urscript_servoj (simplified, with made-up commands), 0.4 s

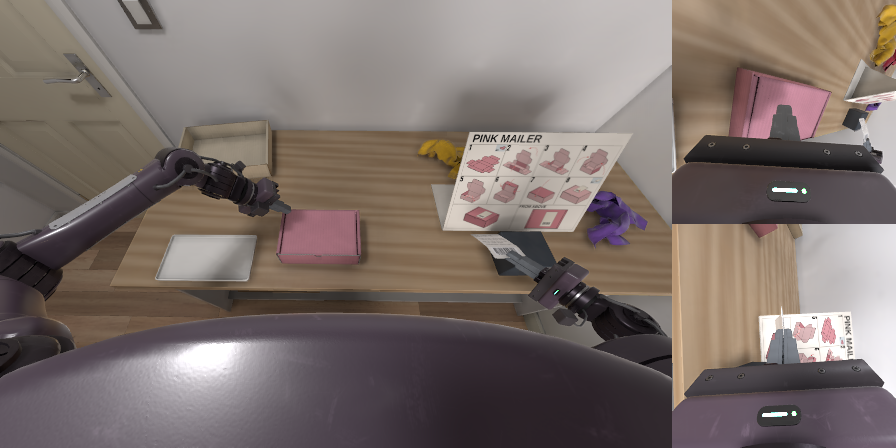R joints -43 101 -49 96 73 24 5, 342 -444 1002, 80 50 -33, 37 0 93, 0. L joints 45 56 -58 98 -58 1 131, 499 146 982, 17 -58 -80, 16 -78 60, 0. Torso joints 857. Base. Head 0 60. Camera 121 -1 1552, 50 0 -87, 0 -100 0
right: servoj([-0.7585, 1.7660, -0.8465, 1.6710, 1.2719, 0.4149, 0.0906])
right: rq_move(255)
left: servoj([0.7817, 0.9700, -1.0080, 1.7127, -1.0133, 0.0159, 2.2902])
left: rq_move(255)
set_torso([0.857])
set_base([0.000, 0.000, 0.0000])
set_head([0.0012, 1.0465])

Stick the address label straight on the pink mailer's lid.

right: servoj([-0.7406, 1.7694, -0.7525, 1.9754, 1.0676, 0.2712, -0.1883])
left: rq_move(254)
